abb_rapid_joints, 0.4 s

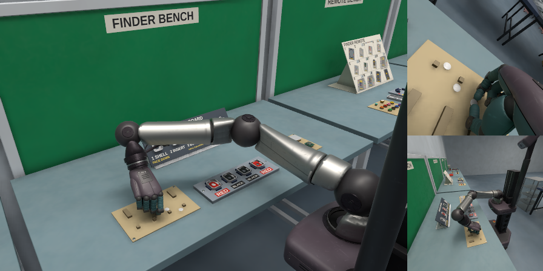R joints -10 81 88 53 -46 105 -109, 449 375 9, 1 5 -100, -100 6 0, 1, tips 17 35 106, 18 58 107, 6 44 66, -10 41 59, -21 40 53. Torso joints 524. Base. Camera -222 682 625, 72 -53 -46, -60 -80 -1
MoveAbsJ [-10.1,80.9,88.0,52.7,-46.0,104.9,-108.6], vmax, fine, tool0;
g_MoveTo 0.7;
Set_thumb [17.4,35.4,105.8];
Set_index [18.4,58.1,107.3];
Set_middle [6.3,44.0,66.0];
Set_ring [-10.2,41.1,58.6];
Set_little [-21.5,40.2,53.3];
Set_torso [524.0];
Set_base [0.0,0.0,0.0];

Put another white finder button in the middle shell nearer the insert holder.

MoveAbsJ [-9.5,80.2,88.2,52.9,-45.2,105.1,-106.9], vmax, fine, tool0;
g_MoveTo 0.0;
Set_thumb [17.6,38.4,104.5];
Set_index [18.4,55.5,106.1];
Set_middle [6.3,43.9,65.2];
Set_ring [-10.5,41.2,58.6];
Set_little [-21.4,41.0,52.5];
Set_base [0.0,0.2,0.0];
